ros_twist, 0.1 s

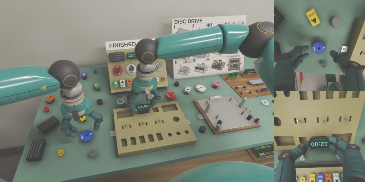R 475 41 864, 1 1 -100, -1 100 1, 47, tips 0 -33 145, 12 32 147, -12 32 147. L 416 260 852, 0 0 -100, 3 -100 0, 56, tips 0 37 146, 12 -36 147, -12 -36 147. Base. Camera 69 153 1319, 73 -16 -67, -20 -98 1

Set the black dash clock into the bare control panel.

right_twist: {linear: {x: 0.004, y: 0.002, z: -0.019}, angular: {x: 0.01, y: -0.07, z: -0.01}}
right_gripper: {position: 0.033}
right_thumb: {thumb_x: 0.000, thumb_y: 0.000, thumb_z: 0.000}
right_index: {index_x: 0.000, index_y: 0.000, index_z: 0.000}
right_middle: {middle_x: 0.000, middle_y: 0.000, middle_z: 0.000}
left_twist: {linear: {x: -0.003, y: -0.001, z: -0.025}, angular: {x: 0.00, y: 0.00, z: 0.00}}
left_gripper: {position: 0.057}
left_thumb: {thumb_x: 0.000, thumb_y: 0.000, thumb_z: 0.000}
left_index: {index_x: 0.000, index_y: 0.000, index_z: 0.000}
left_middle: {middle_x: 0.000, middle_y: 0.000, middle_z: 0.000}
cmd_vel: {linear: {x: 0.000, y: 0.000}, angular: {z: 0.00}}
